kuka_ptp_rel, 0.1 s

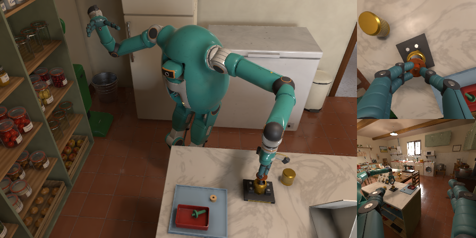R joints 42 55 32 118 -60 76 -104, 383 -231 514, 34 94 -7, 94 -34 1, 126, tips 0 -75 146, 12 74 147, -12 74 147. L joints -22 84 32 80 -93 89 -3, 257 690 127, -1 0 -100, 96 27 -1, 10, tips 0 14 145, 12 -13 146, -12 -14 146. Torso joints 469. Base. Camera 1023 1030 1047, -52 -58 -63, -74 68 -2

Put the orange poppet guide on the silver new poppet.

L: PTP_REL {A1 0.30, A2 0.00, A3 -0.48, A4 -0.35, A5 -0.02, A6 -0.22, A7 -0.23}
L: GRIP(0.0)
